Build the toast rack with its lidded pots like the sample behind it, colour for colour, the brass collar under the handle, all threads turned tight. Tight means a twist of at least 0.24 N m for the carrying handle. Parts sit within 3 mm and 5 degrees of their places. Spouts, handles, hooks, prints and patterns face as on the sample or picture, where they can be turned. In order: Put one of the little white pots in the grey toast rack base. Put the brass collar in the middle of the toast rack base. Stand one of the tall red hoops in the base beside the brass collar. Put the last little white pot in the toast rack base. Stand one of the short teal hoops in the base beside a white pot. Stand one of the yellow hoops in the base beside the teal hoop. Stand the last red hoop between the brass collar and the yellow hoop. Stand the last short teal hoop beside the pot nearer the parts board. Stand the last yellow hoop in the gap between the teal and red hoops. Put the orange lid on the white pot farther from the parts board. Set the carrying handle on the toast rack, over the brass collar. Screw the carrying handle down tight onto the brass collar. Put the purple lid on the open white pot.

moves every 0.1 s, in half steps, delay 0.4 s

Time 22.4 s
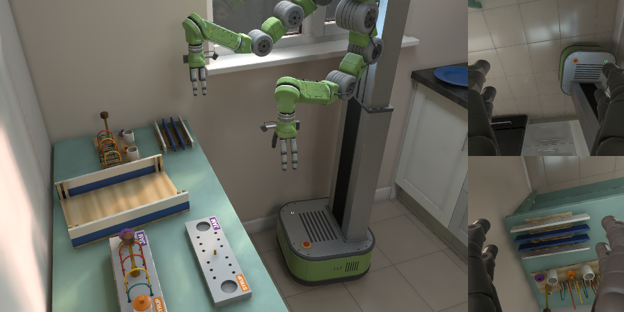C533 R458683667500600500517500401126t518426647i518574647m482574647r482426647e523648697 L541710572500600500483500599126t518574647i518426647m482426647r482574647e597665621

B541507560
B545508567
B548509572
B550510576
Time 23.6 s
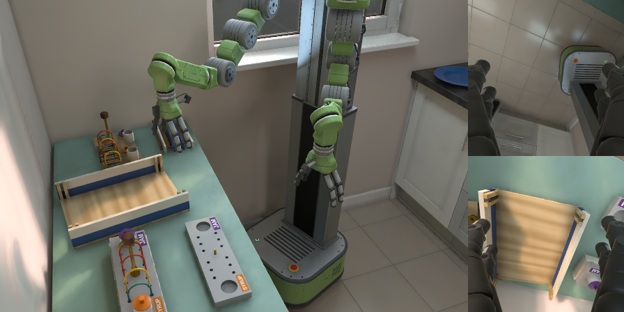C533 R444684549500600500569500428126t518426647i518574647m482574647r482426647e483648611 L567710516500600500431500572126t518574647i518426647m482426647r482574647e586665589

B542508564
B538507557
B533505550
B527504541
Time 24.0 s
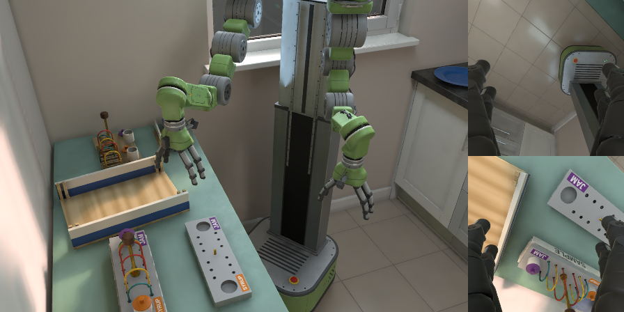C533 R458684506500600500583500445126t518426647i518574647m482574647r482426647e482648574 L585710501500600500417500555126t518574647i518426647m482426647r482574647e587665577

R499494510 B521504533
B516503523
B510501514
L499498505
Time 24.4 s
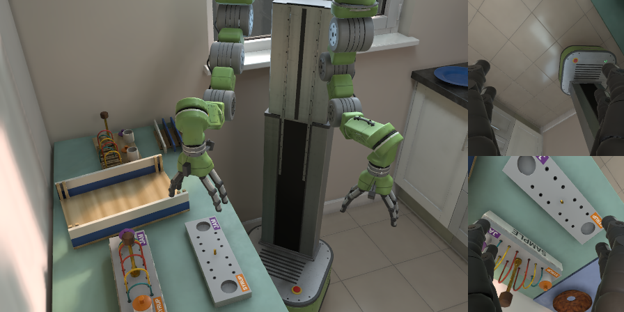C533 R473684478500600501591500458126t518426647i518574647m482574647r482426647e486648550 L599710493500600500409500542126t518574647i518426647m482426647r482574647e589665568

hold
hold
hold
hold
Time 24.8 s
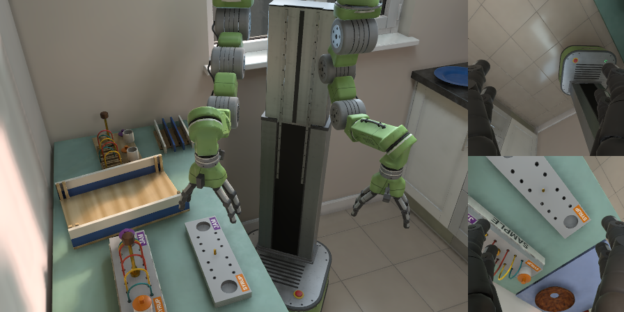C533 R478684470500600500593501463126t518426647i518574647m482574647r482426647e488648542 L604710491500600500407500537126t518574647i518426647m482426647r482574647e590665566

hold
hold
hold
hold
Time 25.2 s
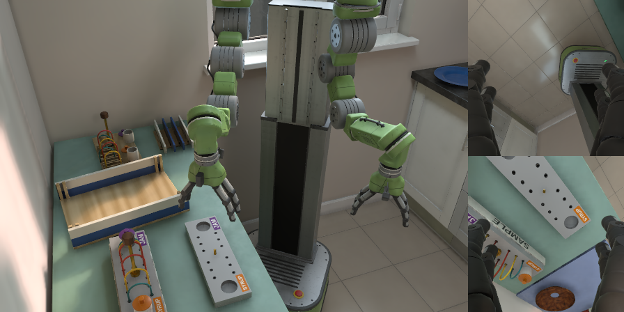C533 R478683471500600500593500463126t518426647i518574647m482574647r482426647e488648543 L603710492500600500407500538126t518574647i518426647m482426647r482574647e590665566

hold
R498496508492500502500t500504500i500496500m500496500r500504500
R496498512484502505500t500509500i500491500m500491500r500509500
R488504523476504510500t500512500i500489500m500489500r500511500
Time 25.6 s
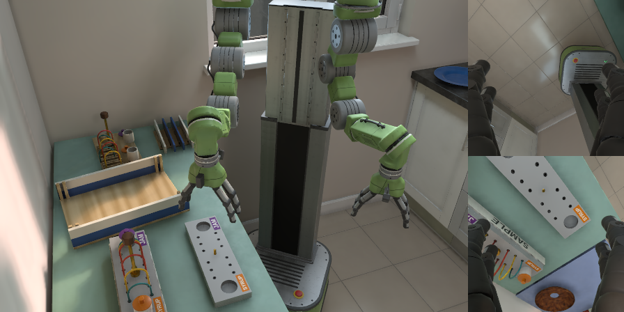C533 R478683471500600500593500463126t518426647i518574647m482574647r482426647e488648542 L603710491500600500407500538126t518574647i518426647m482426647r482574647e590665566

R480506536471504513500t500510500i500489500m500489500r500511500
R467510557466508514500t500507500i500489500m500489500r500511500
R454512575466512514500t500505500i500489500m500489500r500511500
R445516587475514513500t500505500i500489500m500489500r500511500
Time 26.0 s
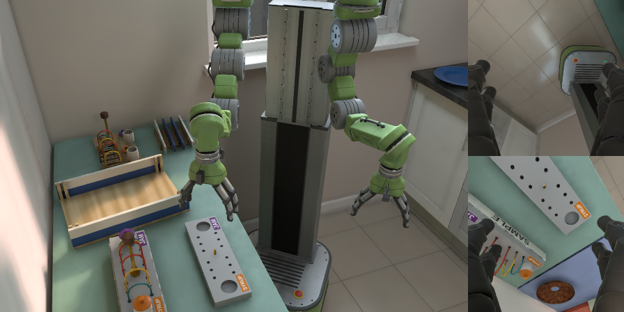C533 R477684472495599490592500461113t518435647i518565647m482565647r482435647e488656548 L603710491500600500407500538126t518574647i518426647m482426647r482574647e590665566

R439520591483516510500t500506500i500489500m500489500r500511500
R434522592490516506500t500507500i500489500m500489500r500511500
R434522592497516502500t500508500i500489500m500489500r500511500
R436520591500516500500t500509500i500489500m500489500r500511500
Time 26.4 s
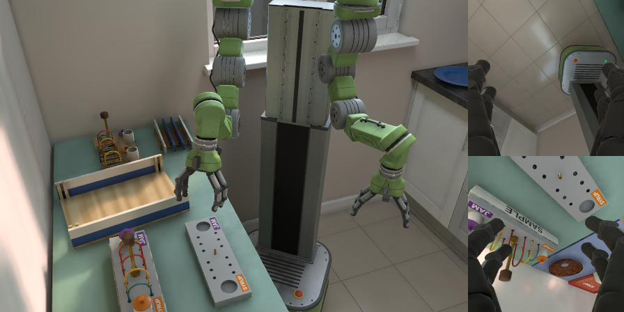C533 R468686486484593468589500454091t518444647i518551647m482551647r482449647e489673568 L603710491500600500407500538126t518574647i518426647m482426647r482574647e590665566

R437520590503514501500t500509500i500489500m500489500r500511500
R437522592503514501500t500509500i500495500m500495500r500505500
R435520593503514501500t500510500i500496500m500496500r500504500
R435520593503514498500t500503500i500494499m500494499r500506499
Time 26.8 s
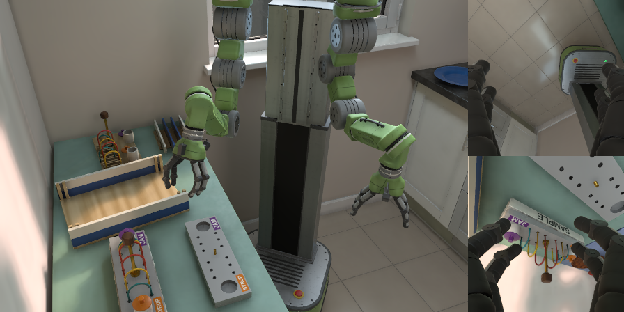C533 R454690506478591465583499444068t518454647i518538647m482538647r482462647e488681585 L603710491500600500407500538126t518574647i518426647m482426647r482574647e590665565

R437520592505514497500t500514497i500477494m500477494r500523494
R439520591509514495500t500505500i500500499m500500499r500500499
R439520591510514494500t500502500i500506501m500506501r500494501
R439520591509514492500
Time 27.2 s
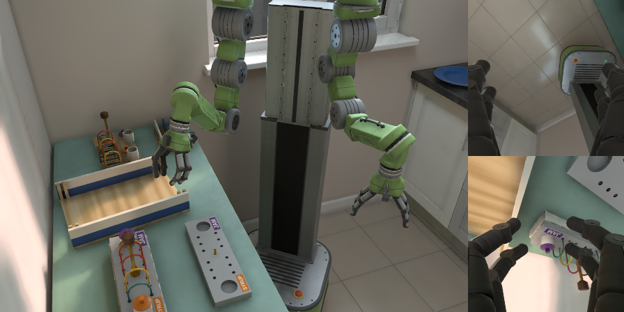C533 R441695526475592469577499437050t518465647i518531647m482531647r482470647e488685598 L603710491500600500407500538126t518574647i518426647m482426647r482574647e590665565

R440520593511514491500i500505501m500505501r500495501
R440520593511514491500
R441520595509514492500
R443520595509514492500
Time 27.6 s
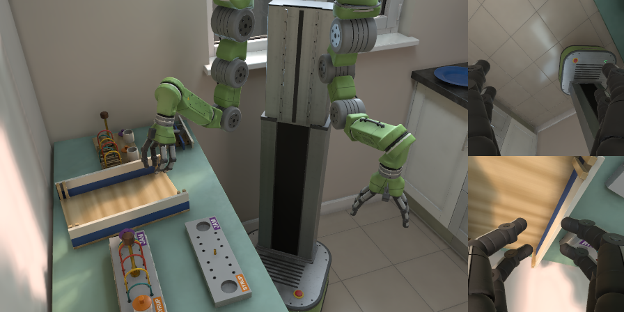C533 R428699546477594476571499429043t518470647i518528646m482528646r482472646e487685604 L603710491500600500407500538126t518574647i518426647m482426647r482574647e590665565

R446520596509516492500
R447520598509516492500
R450520598509514492500
R451522600508514490500
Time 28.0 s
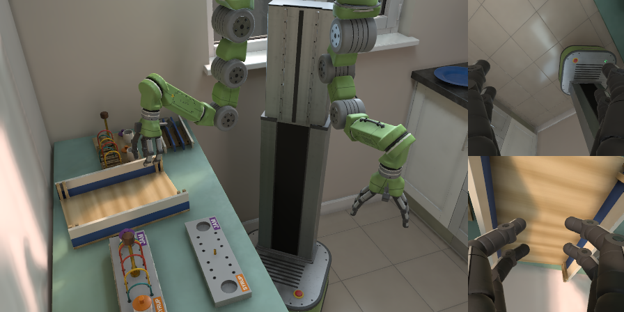C533 R416704566482597484563499422045t518469647i518530646m482530646r482470647e484685606 L603710491500600500407500538126t518574647i518426647m482426647r482574647e590665565

R453522599508516490500
R455524600508516490500
R455526600508516490500
R459534595506514491500
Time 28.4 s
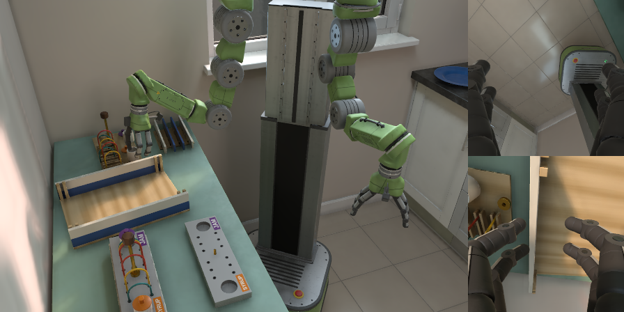C533 R405708588488599491554499416045t518469647i518530646m482530646r482470647e478684609 L603710491500600500407500538126t518574647i518426647m482426647r482574647e590665565

R463540586506514491500
R474544561508510493500
R486544534506506494500
R494528513
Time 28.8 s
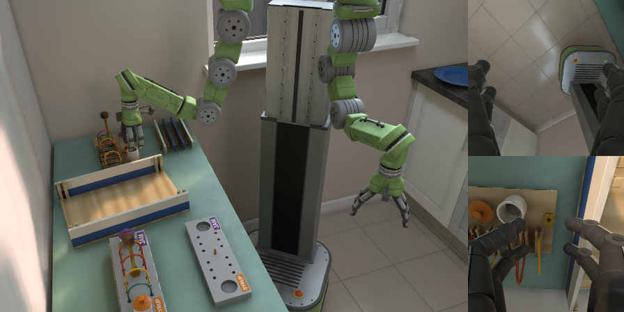C533 R396715609495600496544499410045t518469647i518530646m482530646r482470647e470682612 L603710491500600500407500538126t518574647i518426647m482426647r482574647e590665565

hold
R503498501
hold
hold
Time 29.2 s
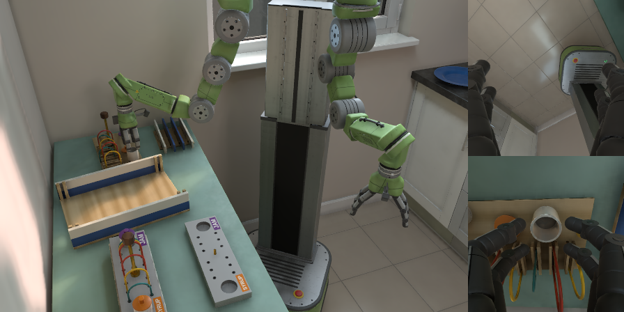C533 R392724618500600499540499408045t518469647i518530646m482530646r482470647e466681614 L603710492500600500407500538126t518574647i518426647m482426647r482574647e590665565

hold
hold
R504498502
hold
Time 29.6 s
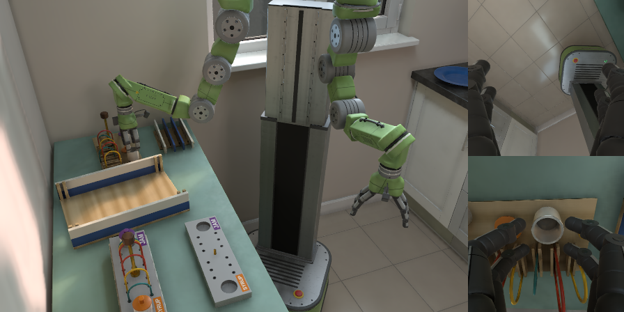C533 R392724618500600500540500408045t518469647i518530646m482530646r482470647e467681614 L603710491500600500407500538126t518574647i518426647m482426647r482574647e590665565

hold
hold
R502512499502500499500
R503528498
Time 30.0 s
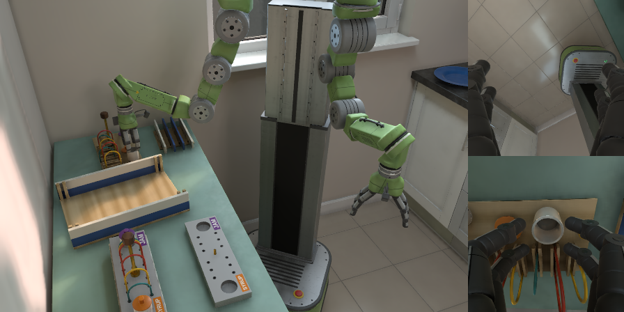C533 R393724618500600500540500408045t518469647i518530646m482530646r482470647e467681614 L603710492500600500407500538126t518574647i518426647m482426647r482574647e590665565

R503534498
R504530500
R503516501
hold
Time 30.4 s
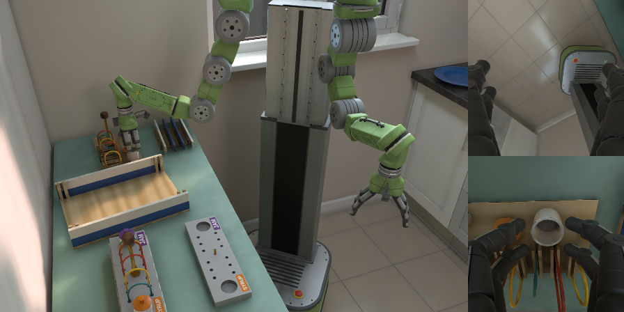C533 R393726618500600501540500408045t518469647i518530646m482530646r482470647e467681614 L603710492500600500407500538126t518574647i518426647m482426647r482574647e590665565

hold
Rt500503500i500497500m500497500r500503500
Rt500508500i500492500m500492500r500508500
Rt500512500i500488500m500488500r500512500
